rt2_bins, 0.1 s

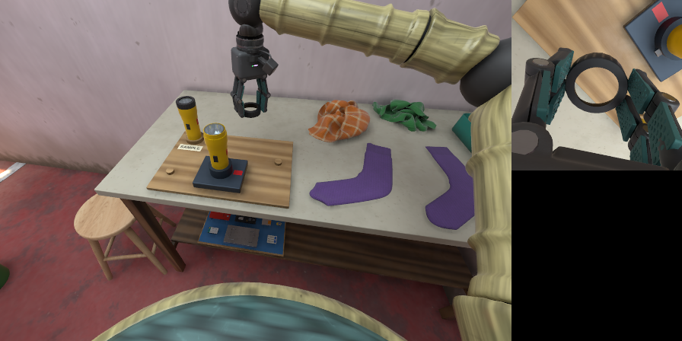R 671 100 188, 0 1 -100, -54 84 1, 57. Camera 130 10 485, 69 10 -72, 14 -99 0

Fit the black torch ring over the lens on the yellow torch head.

0 111 138 135 128 128 159 135
